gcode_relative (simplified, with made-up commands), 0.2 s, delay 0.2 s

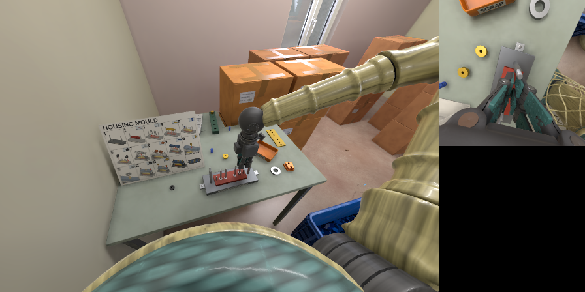R 484 -210 108, 0 0 -100, -100 -4 0, 6. Base. Head -13 46. Camera 129 -19 623, 68 -16 -72, -23 -97 0

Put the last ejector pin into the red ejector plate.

G91 G1 X0.3 Y-0.7 Z-5.1 A0.0 B0.0 C0.0 S0.3
